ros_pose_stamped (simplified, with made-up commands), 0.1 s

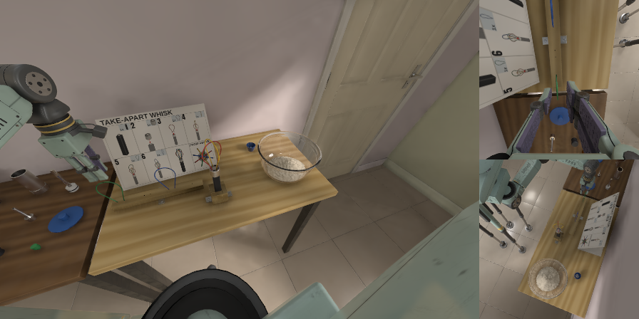R 705 193 192, -1 0 -100, -98 20 1, 26. Base. Camera 230 -37 544, 65 -33 -69, -45 -89 0
pose: {position: {x: 0.7053, y: 0.1931, z: 0.1923}, orientation: {x: 0.632, y: -0.775, z: -0.002, w: 0.003}}
gripper: {position: 0.0260}
base: {forward: 0.0000, left: 0.0000, turn_left: 0.000}

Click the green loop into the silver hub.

pose: {position: {x: 0.7121, y: 0.2087, z: 0.1663}, orientation: {x: 0.655, y: -0.755, z: 0.001, w: -0.003}}
base: {forward: -0.0002, left: -0.0001, turn_left: 0.000}
